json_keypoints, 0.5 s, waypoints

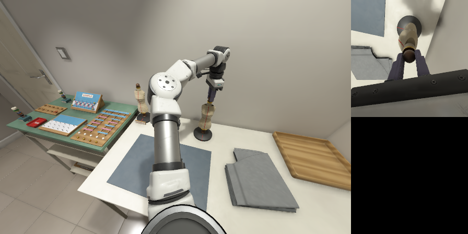R 859 -96 308, 0 0 -100, 95 30 0, 24. Base. Head 9 40. Camera 254 13 657, 75 12 -65, 15 -99 0
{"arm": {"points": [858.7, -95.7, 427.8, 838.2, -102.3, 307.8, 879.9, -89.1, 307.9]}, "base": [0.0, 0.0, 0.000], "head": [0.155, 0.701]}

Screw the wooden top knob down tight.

{"arm": {"points": [859.0, -95.5, 425.8, 851.3, -89.3, 305.8, 866.8, -102.1, 305.9]}, "base": [-0.2, 0.2, 0.000]}
